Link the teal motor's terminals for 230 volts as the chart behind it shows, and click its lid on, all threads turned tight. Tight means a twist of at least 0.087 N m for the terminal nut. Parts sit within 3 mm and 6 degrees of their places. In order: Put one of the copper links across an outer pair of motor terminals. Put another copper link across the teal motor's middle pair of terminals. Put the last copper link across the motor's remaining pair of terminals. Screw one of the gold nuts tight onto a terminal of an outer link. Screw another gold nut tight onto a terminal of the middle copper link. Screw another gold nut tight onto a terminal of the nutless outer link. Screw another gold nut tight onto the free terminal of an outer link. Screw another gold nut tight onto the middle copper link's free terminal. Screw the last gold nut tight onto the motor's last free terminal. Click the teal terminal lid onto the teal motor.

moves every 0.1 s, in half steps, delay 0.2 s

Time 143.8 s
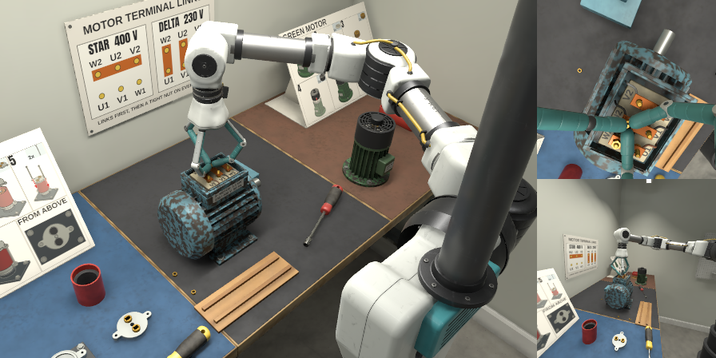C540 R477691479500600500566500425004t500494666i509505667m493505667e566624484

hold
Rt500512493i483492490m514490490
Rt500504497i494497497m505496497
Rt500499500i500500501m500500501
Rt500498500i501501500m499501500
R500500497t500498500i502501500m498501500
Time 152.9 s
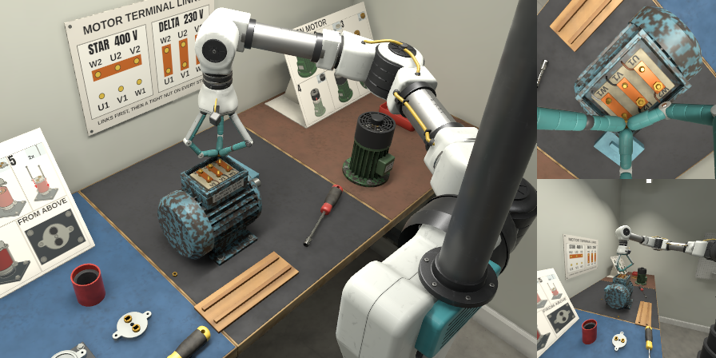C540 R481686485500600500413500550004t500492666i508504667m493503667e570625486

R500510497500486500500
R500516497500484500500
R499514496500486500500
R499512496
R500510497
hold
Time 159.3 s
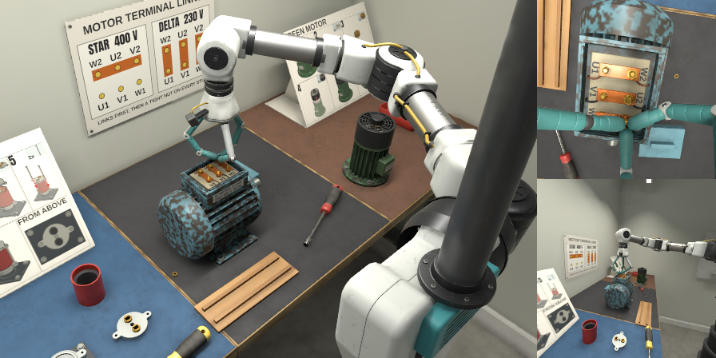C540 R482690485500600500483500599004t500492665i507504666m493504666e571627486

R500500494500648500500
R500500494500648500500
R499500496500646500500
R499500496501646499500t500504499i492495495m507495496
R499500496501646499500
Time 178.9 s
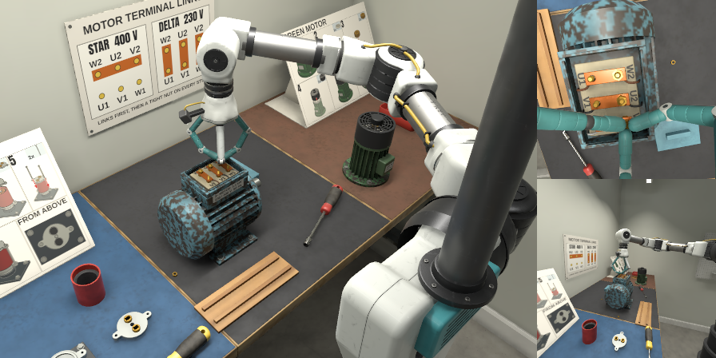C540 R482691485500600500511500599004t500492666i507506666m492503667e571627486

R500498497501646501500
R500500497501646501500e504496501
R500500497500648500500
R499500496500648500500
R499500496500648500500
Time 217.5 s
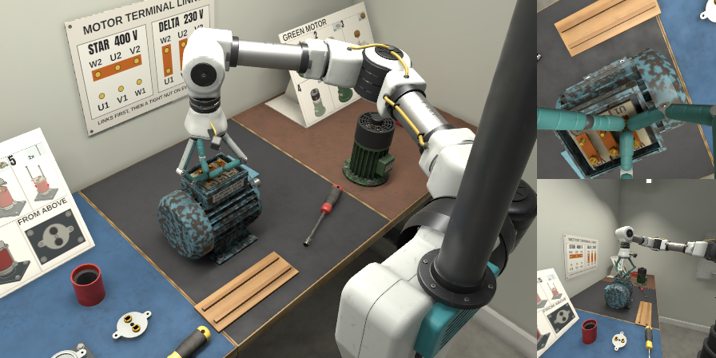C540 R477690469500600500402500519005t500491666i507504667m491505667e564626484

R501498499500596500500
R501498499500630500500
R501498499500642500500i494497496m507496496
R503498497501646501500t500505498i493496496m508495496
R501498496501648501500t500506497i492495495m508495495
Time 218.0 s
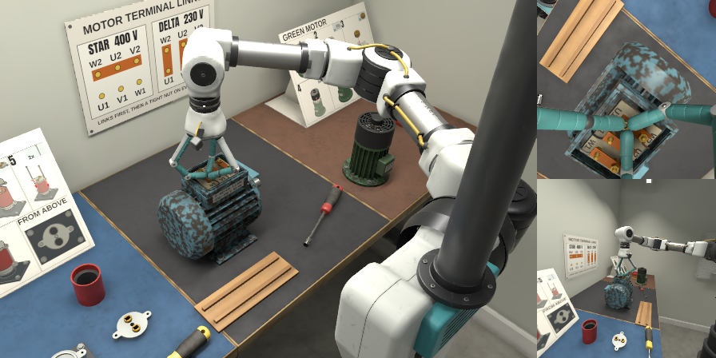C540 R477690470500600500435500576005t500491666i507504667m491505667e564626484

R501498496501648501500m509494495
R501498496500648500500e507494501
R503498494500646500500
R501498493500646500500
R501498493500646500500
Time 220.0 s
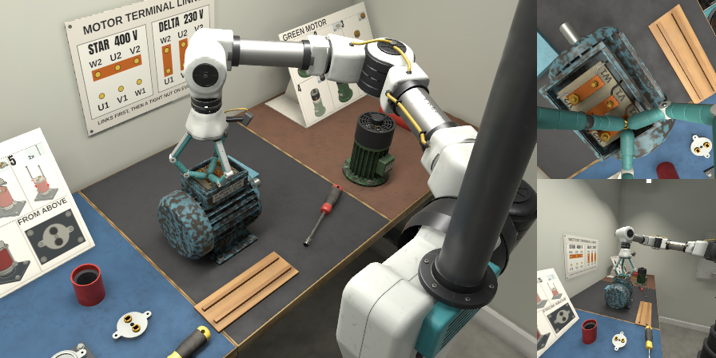C540 R477690469500600500445500416005t500491666i508504667m492505667e564623484

hold
hold
hold
R499498499500450500500t500505498i494497496m507496496e504500501
R499498499500402500500t500501500i499498499m503500499
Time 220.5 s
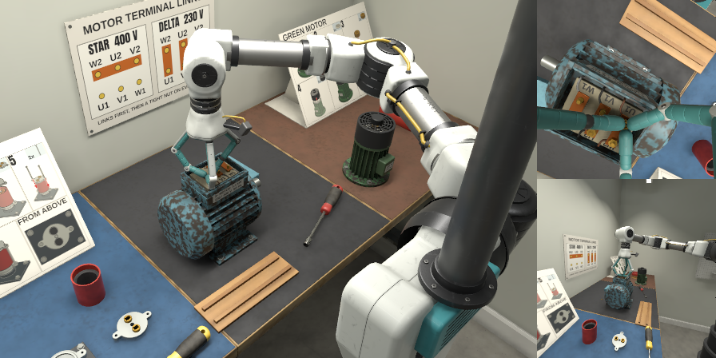C540 R477690469500600500428500431004t500491666i506505667m491503668e564623484

R499498499500366500500t500499500i501499500m500502500
R499498499500354500500t500498500i502500500m498502500
R500498497500352500500t500497500i502501500
R501498499500354500500t500497500i502501499m497502500
R501498499500354500500i502500499m497501500e504504501
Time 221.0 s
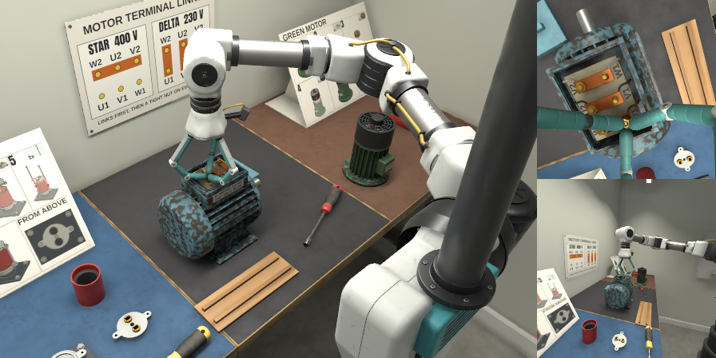C540 R477690469500600500509500400008t500489666i508506668m490505667e564624484

R500498497500354500500i503501500m498501500
R500498497501354499500t500499501
R500498497501354499500
R500498497500354500500t500499501
R500498497500354500500
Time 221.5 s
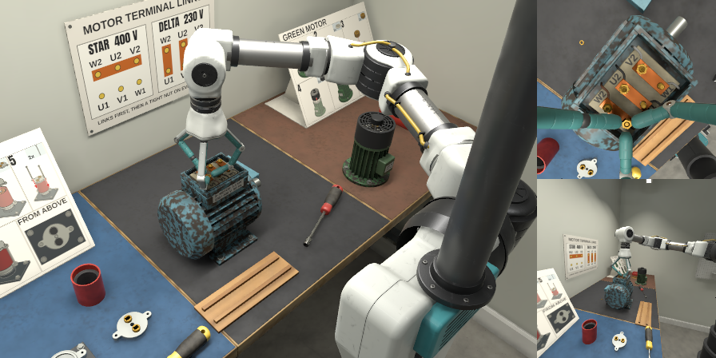C540 R477690469500600500593500462014t500487667i511507667m488506667e564625484

R501498499500354500500
R501498499500354500500e507500501
R500498497500356500500
R500496497500356500500
R500498497500354500500
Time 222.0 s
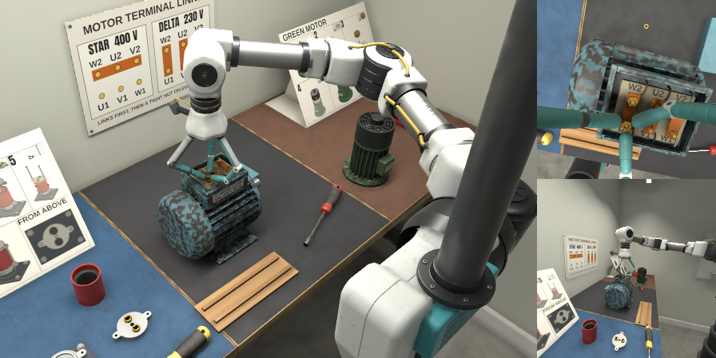C540 R477690470500600500576500565014t500487667i511507667m488506667e564625484

R499498499500354500500
R499498499500354500500
R499498496500354500500
R499498496500354500500
R499498496500354500500
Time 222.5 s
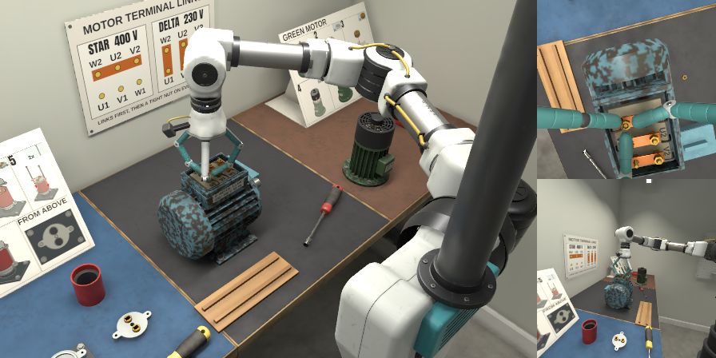C540 R477690470500600500466500594014t500487667i511507667m488506667e564626484

R499498496500354500500
R499498496501362499500t500503500i498499500m503499500
R499498496501398499500t500505500i496497500m505498500
R500498497500440500500t500505500
R500498497500474500500t500499500i496497500m504498500
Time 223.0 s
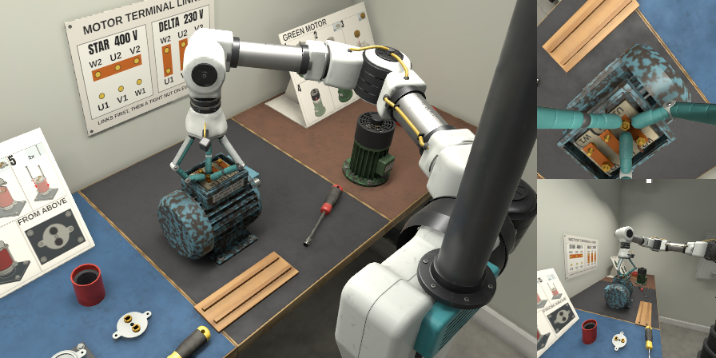C540 R477690469500600500405500530009t500489667i510506667m490505667e564627484

Ri496498500m500500499
Rt500501500i499500500m501499499
Rt500505498i496498497m504498497
Rt500507497i494497496m508496496
R500500497500508500500m507496496e500494500
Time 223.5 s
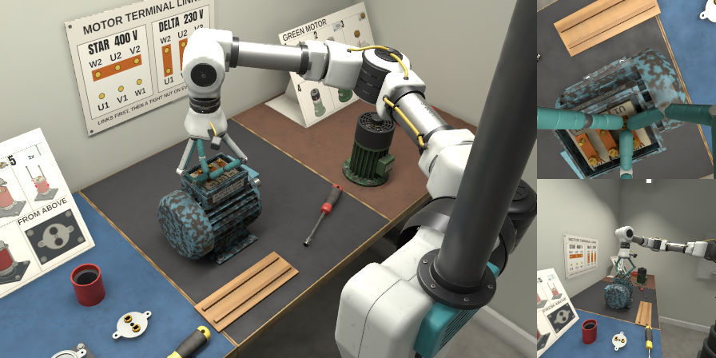C540 R477690469500600500402500519005t500491667i507504667m491505668e564628484

R500500497500548500500m508495496
R500500497500596500500t500506497i493496495m508495495
R501500499500630500500i492495495m509494495
R501498499500644500500
R501498499500648500500
R501500496501650501500
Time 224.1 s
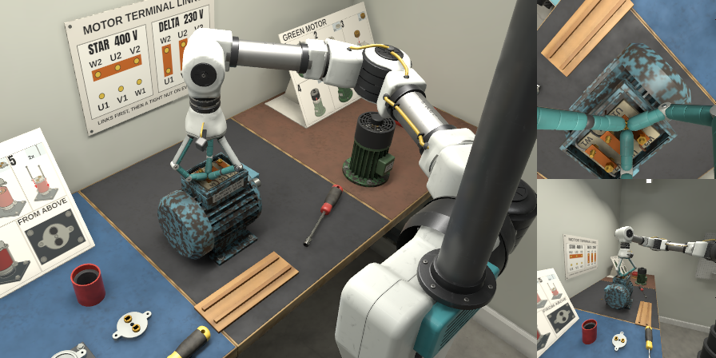C540 R477690470500600500427500568005t500492666i507504667m491505667e564627484

R501500496501650501500
R503500494501648501500e504496501
R503498494500648500500
R501498493500648500500
R501498493500648500500
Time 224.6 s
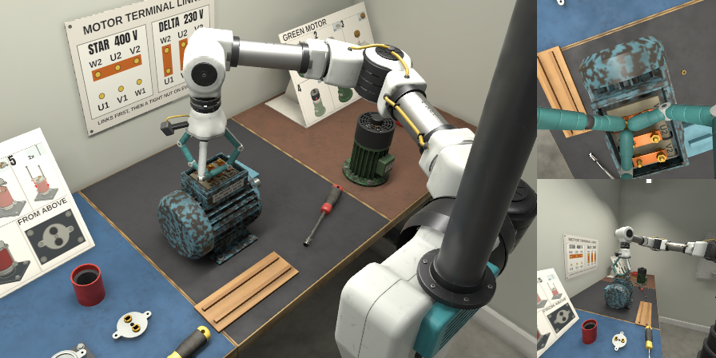C540 R477690470500600500539500592004t500492666i506505667m491505667e564626484

R499500493501648501500i493493495m510496495
R499500493500648500500
R499500493500648500500
R499500493500648500500e503492500
R497500494501648499500
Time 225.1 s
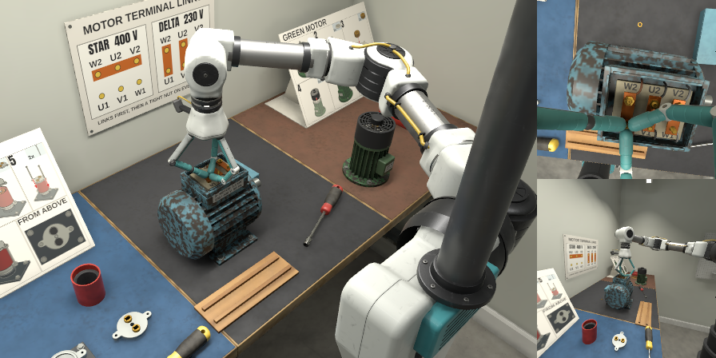C540 R477690470500600500598500517004t500492666i507505667m492504667e564626484

R497500494501648499500
R497500494501648499500
R496500496500648500500
R496500496500648500500
R496500496501648501500i493492495m510497495
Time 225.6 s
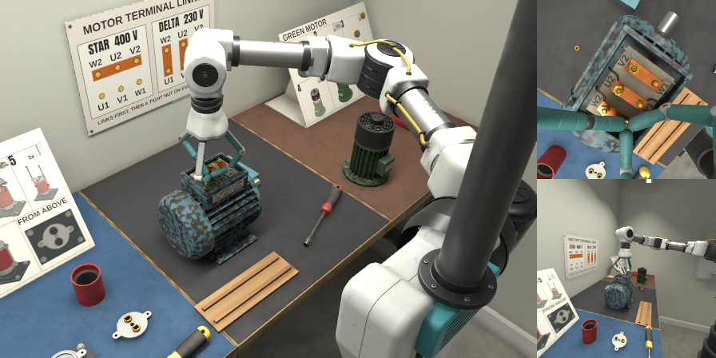C540 R477690469500600500560500420004t500492666i507505667m492504667e564624484

R496500496500648500500
R497500497500648500500
R497500497500642500500e503494500
R497500497501600499500
R499500499501552499500
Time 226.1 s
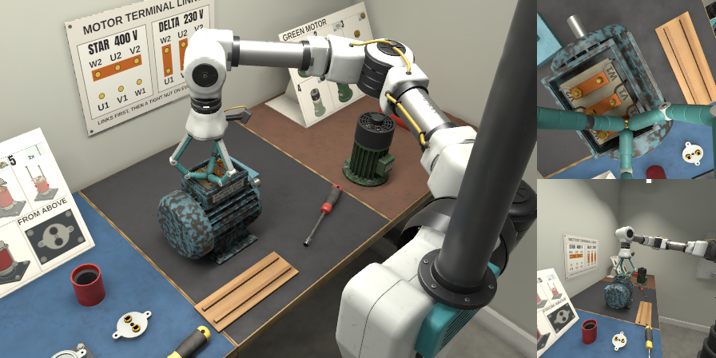C540 R477690469500600500455500411004t500492666i507504667m493504667e564623484

hold
hold
Ri493492494m509498495
R500498497500492500500t500504498i494494496m507499496
R500498497500452500500t500501500i498498499m503499499
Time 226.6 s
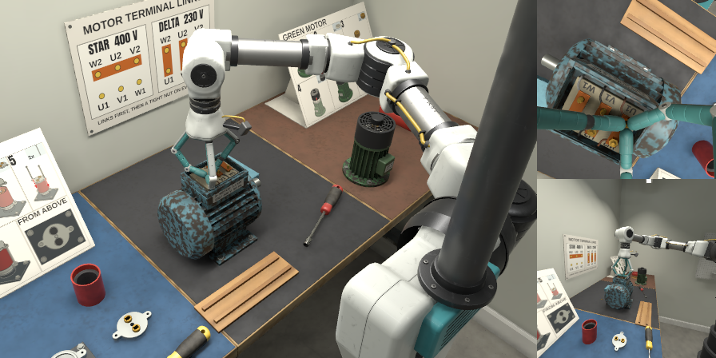C540 R477690469500600500428501430004t500492666i507504667m493504667e564622484

R500496497500404500500t500499500i500501500m499500500
R500496497500370500500t500498500i501501500
R500498497500358500500t500497500i502501500m498501500
R501498496500356500500t500497500i503501500m497502500
R501498496500356500500m497502500
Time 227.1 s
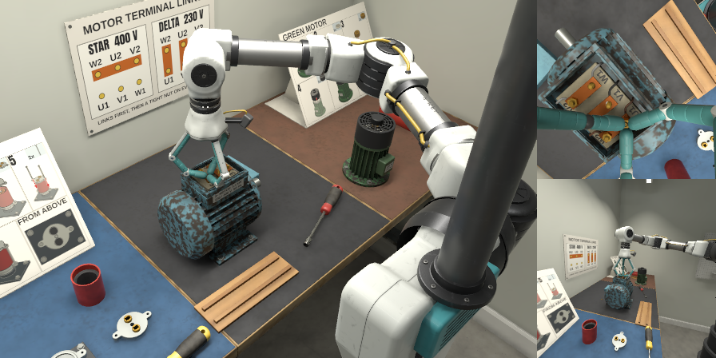C540 R477690469500600500476500403006t500490666i508506668m492504667e564623484

R500498497500354500500i503501500m497502500
R500498497500354500500t500499501e504502501
R501498499500354500500
R501496499500354500500t500499501
R500496497500354500500
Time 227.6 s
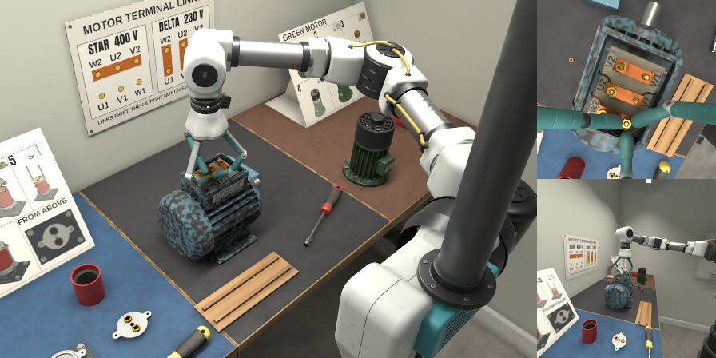C540 R477691469500600500575500434014t500487667i512507668m488507667e564624484

R500498497500354500500
R500498497500354500500
R500498497500354500500
R499498499500354500500
R499498499500354500500e500500500
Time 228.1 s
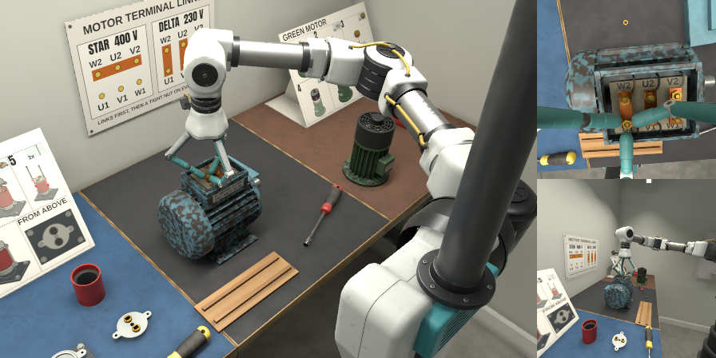C540 R477690469500600500593500537014t500487667i512507668m488507667e564626484

R499498499500354500500
R500498497500356500500
R499498496500356500500
R499498496500354500500
R499498496500354500500
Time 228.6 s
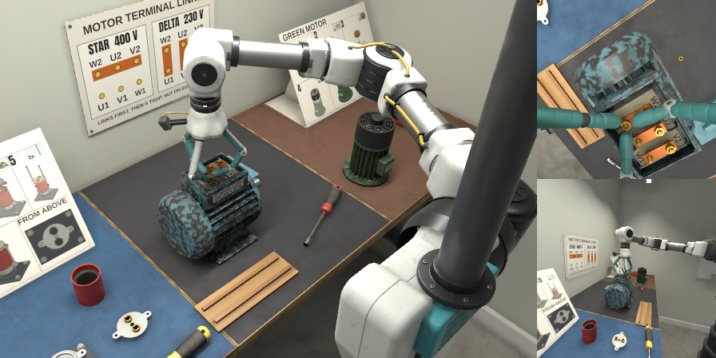C540 R477690470500600500509500600014t500487667i512507668m488507667e564626484

R500498497500354500500
R500498497500354500500
R500500497500362500500t500503500i497499500m502499500
R499500496500398500500t500505500i495498500m504498500
R499498496500438500500t500505500i495498500m504498500
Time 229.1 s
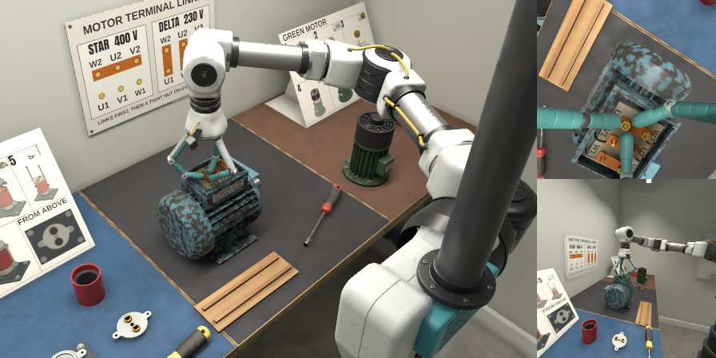C540 R477690469500600500416500554014t500487667i512507668m488507667e564627484

Rt500499500i496497500m504497500
Ri496497500m504497500
Rt500501499i499499499m501500499
Rt500505498i496498497m504499497
Rt500506498i495498497m505498497
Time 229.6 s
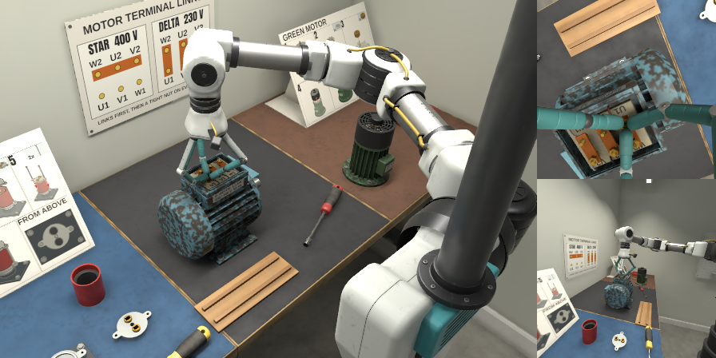C540 R476690469500600500402500519006t500489668i507503668m492504668e563628484

Rt500505498i495497497m505497497
Ri494496496m506496496
R500500497500526500500t500505498m507496496e500494500
R501500499500574500500t500505497m508496495
R501500499500616500500t500506497i493495495m509496495
